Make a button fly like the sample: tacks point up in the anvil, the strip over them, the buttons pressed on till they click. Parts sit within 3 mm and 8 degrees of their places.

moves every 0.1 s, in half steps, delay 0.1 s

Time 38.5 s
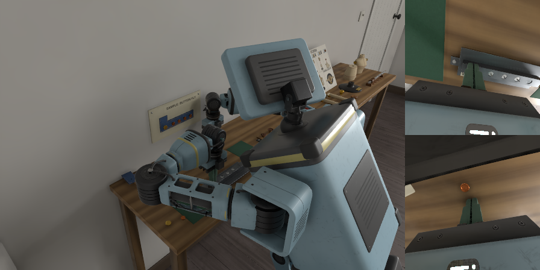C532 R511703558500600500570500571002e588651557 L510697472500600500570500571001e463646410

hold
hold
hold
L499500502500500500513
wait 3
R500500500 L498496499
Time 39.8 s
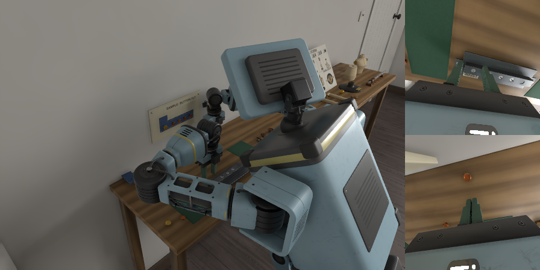C532 R513694553499600500570500571002e589649558 L504690473500600500567500574050e462643409

R536470413e517488507 L451486509500460500500
R540486408e510494503 L448492511500456500500
R541496404e506500502 L443494513500456500500
R539500403e498500499 L438496516500458500500
R541504404e492504498 L434500515499458502500
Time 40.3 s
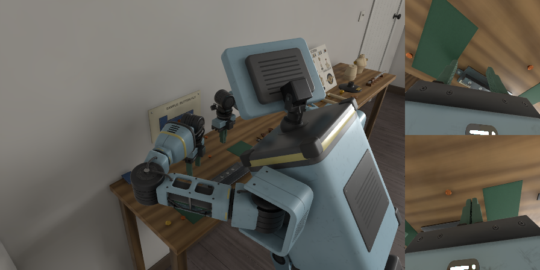C532 R523688528499600501570500571002e593646559 L489687476501600500534500594066e461641405

R540504402e485504495 L432498516501456503500
R539508403e476506490 L432500516502456501500
R538516409e474510490 L430500515500456500500
R533522424e473512487 L429502517499458502500
R522528452 L429502517499458502500
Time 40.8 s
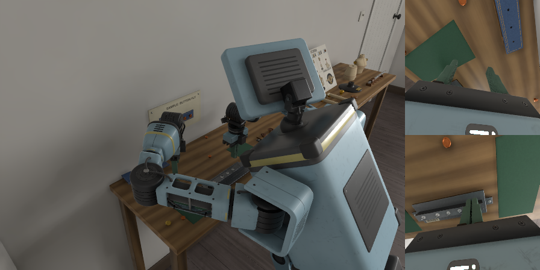C532 R534691502499600501570500571002e588647558 L470687481501600500492500600066e461640404

R509524478498500499500 L434500517500456500500
R503512490 L441502515502458501500
L443506513501458503500
L448508511499456502500
L452512512500460500500
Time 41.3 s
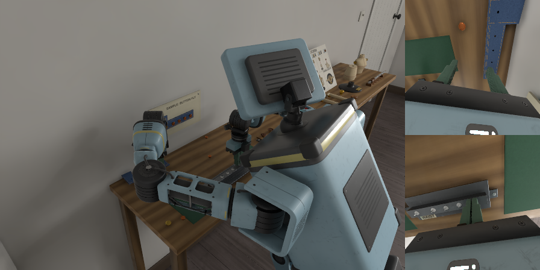C532 R536695498500600500570500571002e585650556 L454687485500600500457500590066e462641408

L450522513500472500500
L450530511499482502500
L468532507
L484526503502498501500
L495514503
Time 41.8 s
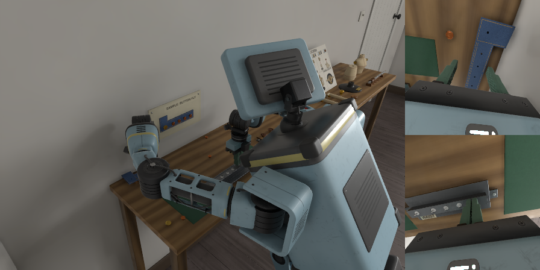C532 R536695498500600500570500571002e585650556 L442694487500600500436500577066e464643413

L498504499
hold
hold
hold
R499504502 L496510505
R499508504 L495520509
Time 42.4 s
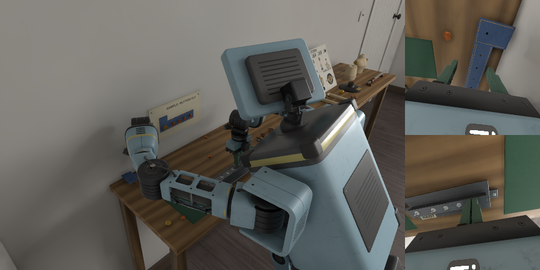C532 R536695498500600500570500571002e585650556 L441696488500600500436500577066e464644413

R497510503 L496526505
R498508499 L497524501500498500500
R501506498 L500516500
R500506500 L499506502
hold
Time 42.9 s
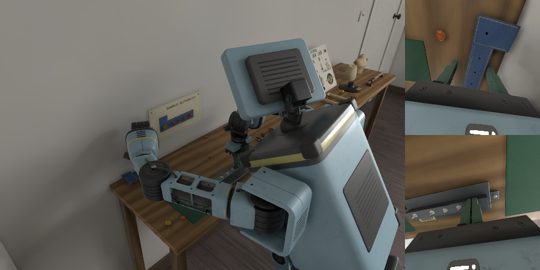C532 R536696498500600500570500571002e585651556 L440701489500600500435500576066e465647415

hold
R500504500 L500500500500500500470
hold
hold
hold
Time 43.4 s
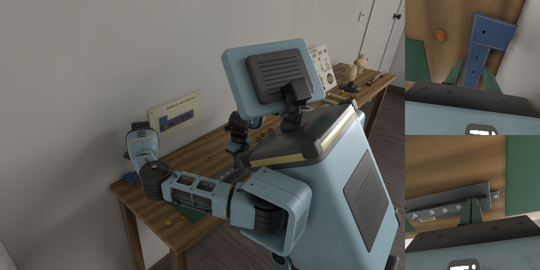C532 R536696498500600500570500571002e585651556 L440701489500600500435500576042e465647415

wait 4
R500500500
hold
hold
hold
R500500500500500500513
hold
hold
hold
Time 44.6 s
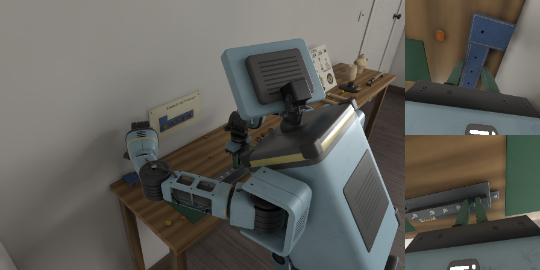C532 R536696498500600500570500571015e585651556 L440701489500600500435500576041e465647415

R500496500 L502496501
R501484503 L504482499
R500468513500500500516 L515466500
R501450536 L540452500
R504444560 L565450502
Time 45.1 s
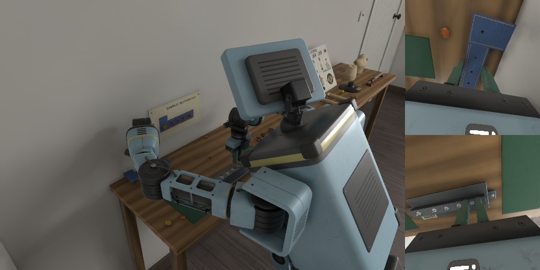C532 R536691500500600500570500571024e586649557 L443696489500600500435500576041e464645414

R506458580 L585464502498498499500
R506474592 L596480502498496499500
R506488599 L598492502500496500500
R505496601 L600496503500496500500
R506500599 L600500503
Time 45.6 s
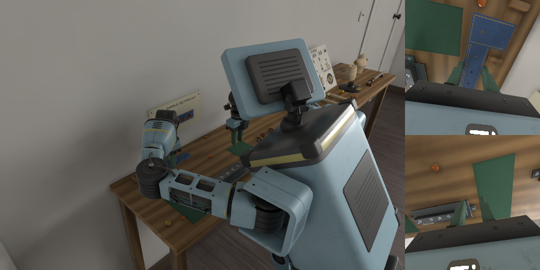C532 R537683524500600500570500571031e601645562 L467689489499600500433499575041e463642412

R505500601e546496508 L602502501499496497500
R506500599e538492506 L601502501
R504500598e532496504 L600500503500496500500
R505500594 L599500505500496500500
R505500583 L600504503500496500500
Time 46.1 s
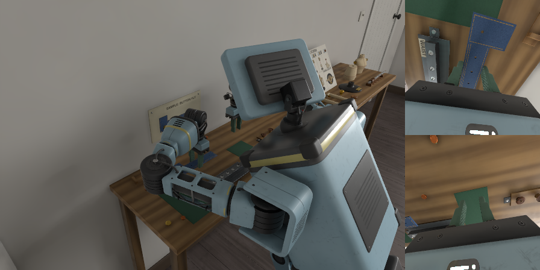C532 R539683549500600499570500571031e612645564 L493689490500600500431500572041e466642417

R503502558 L594510501
R502500534 L579512502501498498500
L552516502
R499500502 L527516500
L511510499500500500500
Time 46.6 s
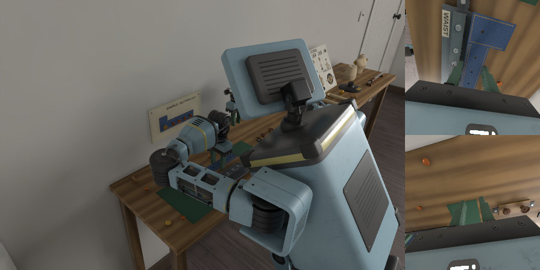C532 R540683563500600500570500571031e615645564 L516692490500600500429500571041e471644427

hold
R500500500
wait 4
L509500490e499492497
L521500480
L528500473
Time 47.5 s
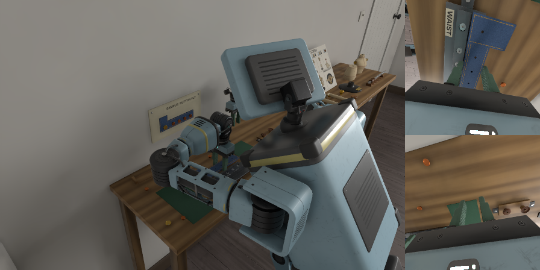C532 R540683563500600500570500571031e615645564 L518693489500600500429500571041e471644427

L531502470
L524506478
L512510489
L506508496
L501506498
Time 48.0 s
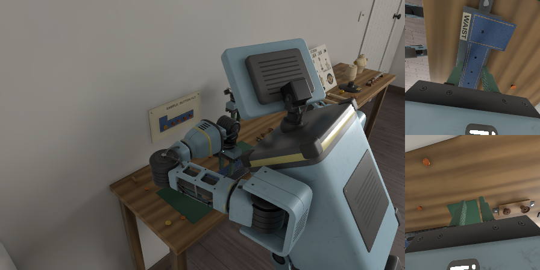C532 R540683563500600500570500571031e615645564 L524694483500600500429500571041e471644427

L500506500
L500508500
L500508500
L500510500
L500510500
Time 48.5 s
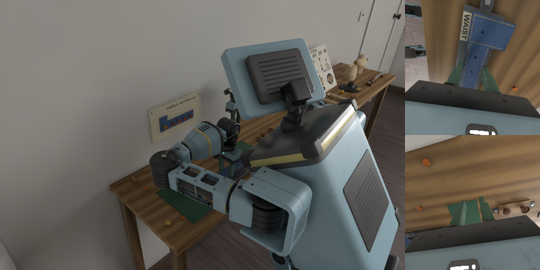C532 R540683563500600500570500571031e615645564 L524696483500600500429500571041e471646427

L500508500
L500504500
hold
hold
L500502500499500502513
hold
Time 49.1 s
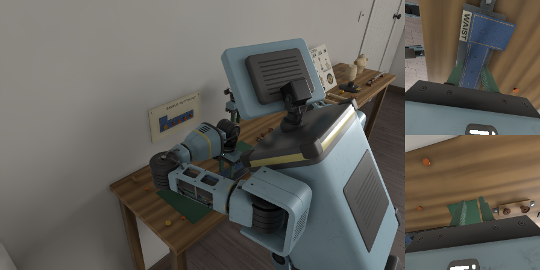C532 R540683563500600500570500571031e615645564 L524697483500600500429500571041e471647427

hold
hold
L498492499
L497478497
L488466486500504500476
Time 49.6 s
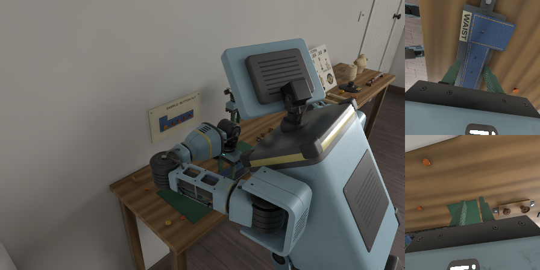C532 R540683563500600500570500571031e615645564 L524697483500600500429500571054e471646427

L473458466500510500500
L467462458500520500500
L469476459498536499500
L470488461498544499500
L469492459498546499500
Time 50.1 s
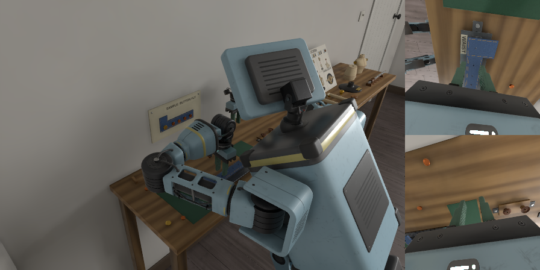C532 R540683563500600500570500571031e615645564 L518688475500600500442500582030e466642418

L465494453500548500500
L460496449500548500500
L458500447498548499500
L457500444498548499500e484500426
L458500442500548500500e488498420
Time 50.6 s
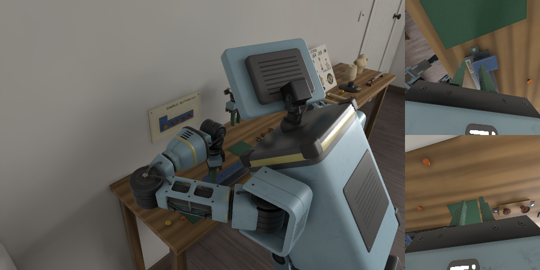C532 R540683563500600500570500571031e615645564 L508687462500600500484500599030e460643401

L458500442500546500500
L457500444498548499500
L458502447498548499500
L460504449500548500500
L463506452500548500500
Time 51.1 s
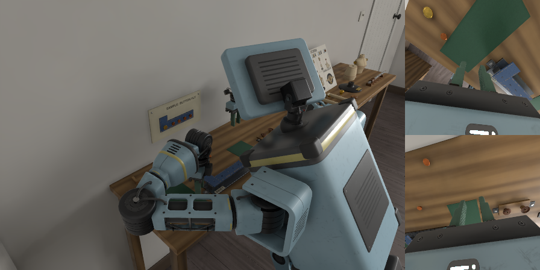C532 R540683563500600500570500571031e615645564 L496687446500600500529500596030e459644379

L468510456498548499500
L472512462498548499500
L472522464500540500500
L467540458500524500500
L472548462500512500500
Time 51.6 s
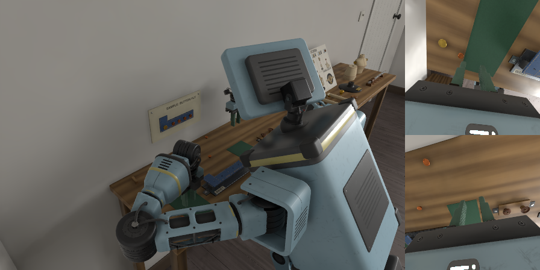C532 R540683563500600500570500571031e615645564 L487689436500600500564500577030e461647362

L483542480
L496526494e504502493
L498512499
hold
hold
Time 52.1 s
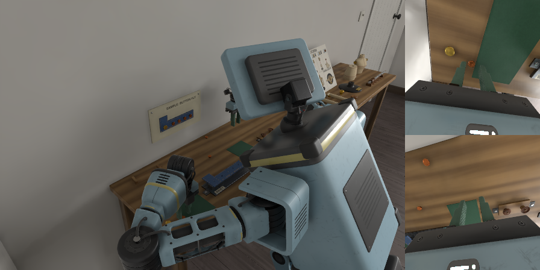C532 R540683563500600500570500571031e615645564 L482699429500600500571500571030e464650354

hold
L502500501
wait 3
L498508499
L496516501
L496518501
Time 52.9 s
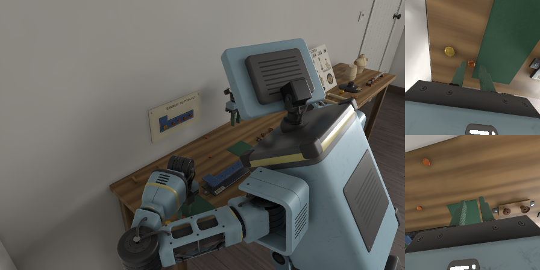C532 R540683563500600500570500571031e615645564 L482700429500600500570500571030e464650354

L496516501
L497510501
hold
hold
L500500500500500500470
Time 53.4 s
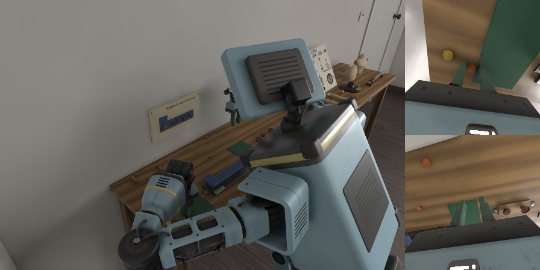C532 R540683563500600500570500571031e615645564 L481703429500600500570500571030e464651354

hold
hold
hold
hold
hold
L502484501
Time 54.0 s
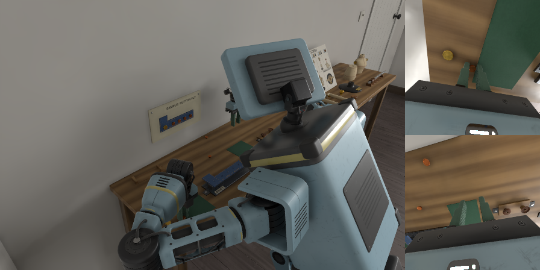C532 R540683563500600500570500571031e615645564 L481703429500600500570500571015e464651354

L506464506
L521446528
L535440549
L550452567e476480600
L561470578e481482618
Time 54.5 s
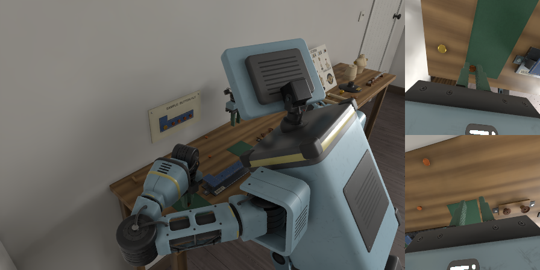C532 R540683563500600500570500571031e615645564 L487691437500600500570500571015e461648362

L565486584e489488620
L565496586e499496621
L567498587
L567500585
L567502587
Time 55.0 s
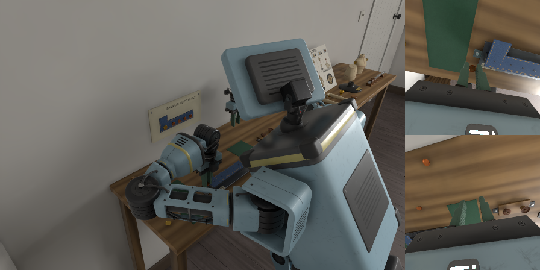C532 R540683563500600500570500571031e615645564 L506688460500600500570500571015e459646395

L565504586
L563506583
L560510576
L543516556
L525518533
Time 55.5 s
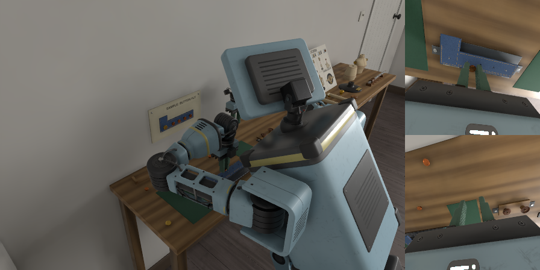C532 R540683563500600500570500571031e615645564 L523690482500600499570500571015e469646425

L510510514
hold
hold
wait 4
L501504498e500494500
L501508498
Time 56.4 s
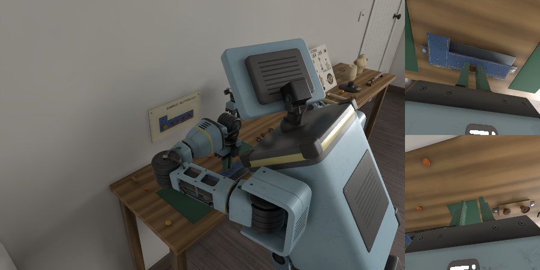C532 R540683563500600500570500571031e615645564 L525692485500600500570500571015e472647429

L501512498
L501512498
L500508500
hold
hold
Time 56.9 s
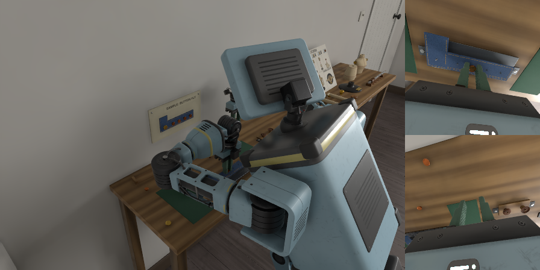C532 R540683563500600500570500571031e615645564 L525695485500600500570500571015e472648429

L500502500499500502510
L500502500499500502507
L500500500500500500500
hold
L500494500
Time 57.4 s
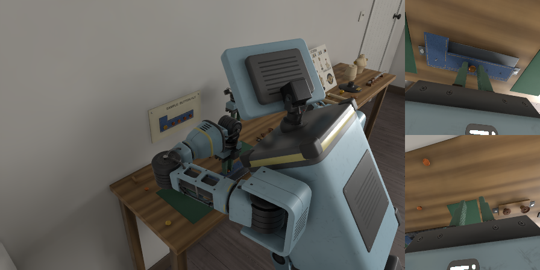C532 R540683563500600500570500571031e615645564 L525695485500600500570500571022e472648429

L503486499
L503484499
hold
hold
L500500500500500500478
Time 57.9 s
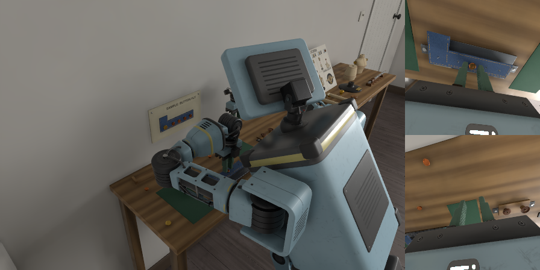C532 R540683563500600500570500571031e615645564 L526692485500600500570500571022e472646429

hold
hold
hold
hold
L500506500
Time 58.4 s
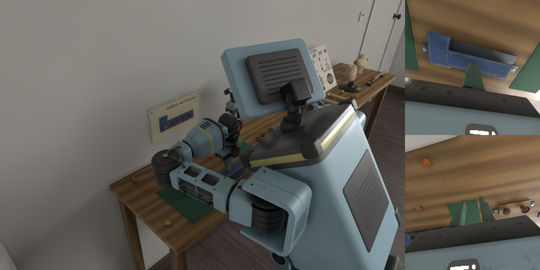C532 R540683563500600500570500571031e615645564 L526692485500600500570500571000e472646429

L500512500
L500516500
L500520500
L500526500
L501530498
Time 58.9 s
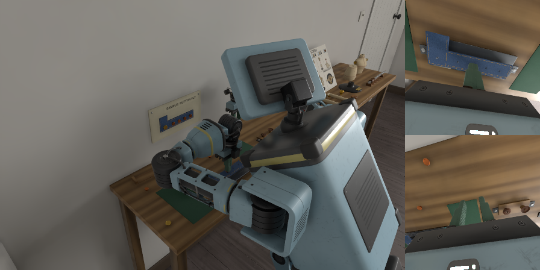C532 R540683563500600500570500571031e615645564 L526693485500600501570500571000e472647429

L500530500
hold
hold
L499514497
R497500501 L496500499
R492494491 L487490496
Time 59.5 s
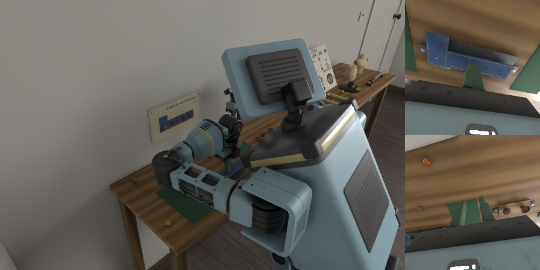C532 R540683563500600500570500571031e615645564 L526693485500600500570500571000e472647429

R482490477 L471482493500500500530
R465496457 L441482487
R450504440 L413486483
R441510429e439498489 L397492480
R440514426e433498485 L395496479
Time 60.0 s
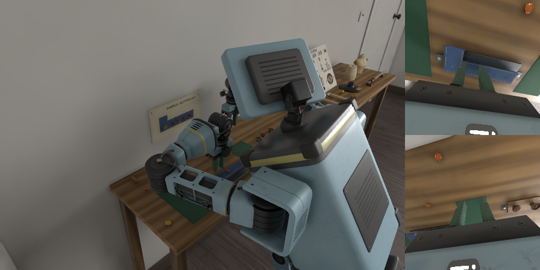C532 R533682554500600500570500571031e607645563 L513690482500600500570500571030e467646420

R438516423e428502481 L396498477
R440520426 L396500477
R440524426 L394500478
R441530429 L394500478
R449542437 L395500479e491492455
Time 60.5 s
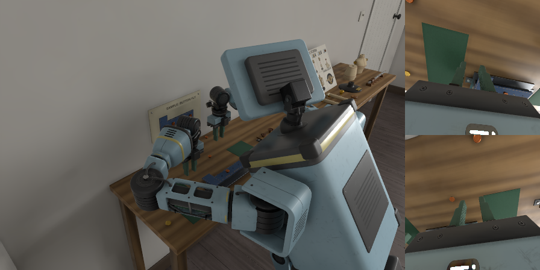C532 R516687533500600500570500571031e587646558 L484689476500600500570500571030e461646403

R460552447 L395500479500500500500
R476546469 L395504479
R489534488 L398512478
R497518497 L403524481
L417538484
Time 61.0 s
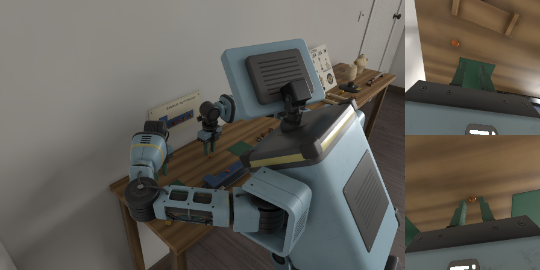C532 R506698522500600500570500571031e577652551 L455690470500600500571500571030e459646393

L447542489
L477536495
L494520500
hold
hold
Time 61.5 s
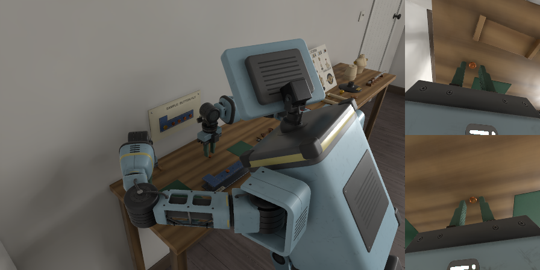C532 R506699522500600500570500571031e577652551 L442699467500600500571500571030e459649392

L500500500
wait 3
R499508502 L502508501
R499516502 L503514499
R500518500 L501518498
R500516500 L499516497
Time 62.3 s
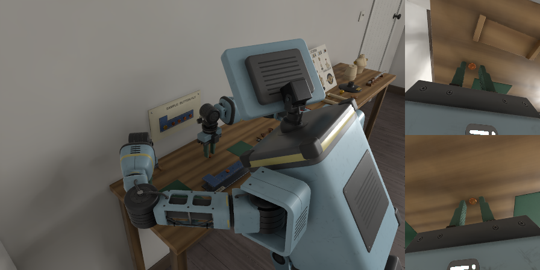C532 R506701522500600500570500571031e577653551 L442701467500600500571500571030e459650392

R502510501 L501512498
R502504501
R500502500
R500500500500500500470 L500500500500500500470
R500500500
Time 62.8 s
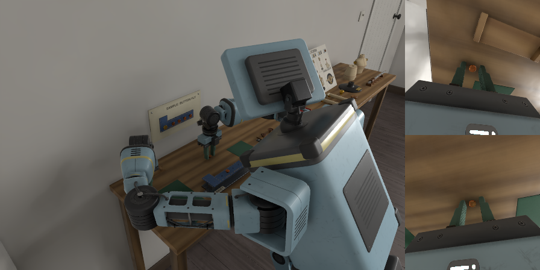C532 R507703522500600500570500571031e577654551 L442703467500600500571500571030e459651391

hold
hold
hold
hold
R501486498
R504470495
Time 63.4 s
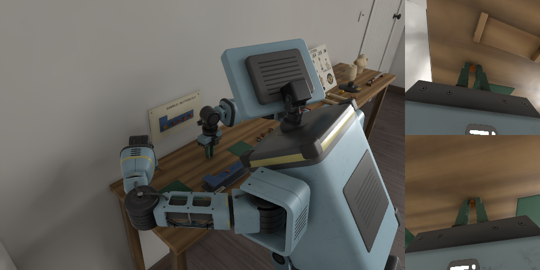C532 R507703522500600500570500571016e577654551 L442703467500600500571500571015e459651391

R512448483e503468505
R525438468
R542446448
R554466431
R558484424
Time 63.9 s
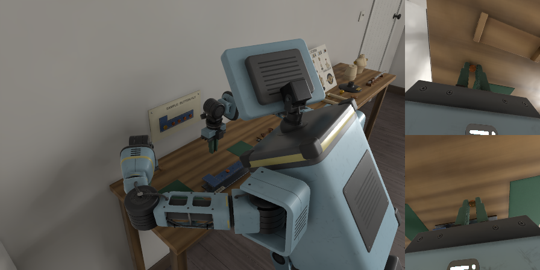C532 R512691515499600500570500571016e578648553 L442703467500600500571500571015e459651391

R561496423
R558506424
R554512431e490504493
R539518452
R519518475
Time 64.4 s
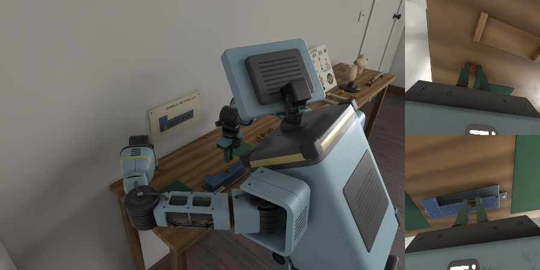C532 R528690494500600500570500571016e577649552 L442703467500600500571500571015e459651391

R507512490
R501504496
hold
R500500500
hold
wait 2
